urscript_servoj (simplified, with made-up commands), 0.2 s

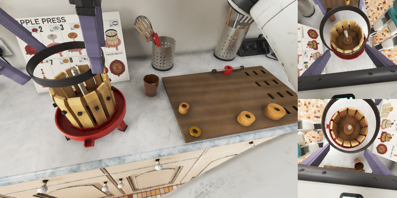R joints 110 19 -79 77 107 -104 -12, 481 -53 274, 3 11 -99, 97 -25 0, 115. L joints 108 30 -84 67 -56 96 -59, 519 98 271, -11 -45 -88, -97 24 0, 117. Torso joints 385. Base. Head -25 48. Camera 142 -33 454, 61 -28 -74, -42 -91 0
right: servoj([1.9226, 0.3261, -1.3725, 1.3430, 1.8706, -1.8232, -0.2039])
right: rq_move(25)
left: servoj([1.8767, 0.5209, -1.4648, 1.1662, -0.9849, 1.6722, -1.0270])
left: rq_move(23)
set_torso([0.385])
set_base([0.000, 0.000, 0.0000])
set_head([-0.4350, 0.8373])

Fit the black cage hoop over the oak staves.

right: servoj([1.8819, 0.3480, -1.3651, 1.4061, 1.8510, -1.7483, -0.1811])
right: rq_move(28)
left: servoj([1.8341, 0.5348, -1.4591, 1.2238, -0.9757, 1.6129, -1.0198])
left: rq_move(27)
set_base([0.000, 0.000, 0.0002])
set_head([-0.4330, 0.8371])
